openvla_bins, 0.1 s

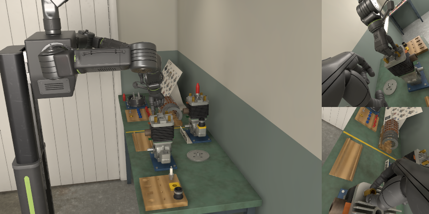R -34 23 1542, -2 99 16, 19 -16 97, 2, tips 11 29 104, 14 49 105, 5 37 55, -8 33 50, -18 33 45. L -76 -114 1694, 18 98 7, -50 3 86, 18, tips 14 -18 90, 14 -60 91, 5 -36 62, -8 -34 55, -18 -32 50. Base. Camera 776, -2 -94 -34

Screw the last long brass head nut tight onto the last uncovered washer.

128 128 128 130 168 141 0 128 128 128 128 128 128 128 128 128 128 128 128 128 128 128 128 128 128 128 128 128 58 128 128 128 128 128 128 128 128 128 128 128 128 128 128 128 128 128 128
